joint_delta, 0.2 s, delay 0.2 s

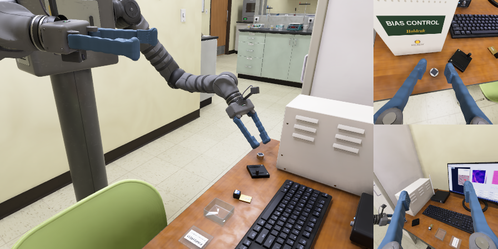R joints 45 55 -40 125 46 -39 -131, 615 -141 1177, 81 58 -7, 58 -81 -4, 124. L joints 14 34 -14 97 -164 62 -12, 649 329 804, 74 -16 -66, -21 -98 0, 42. Camera 998 -458 1232, -60 69 -40, 75 66 0

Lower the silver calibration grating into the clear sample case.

L507473491441509451486500
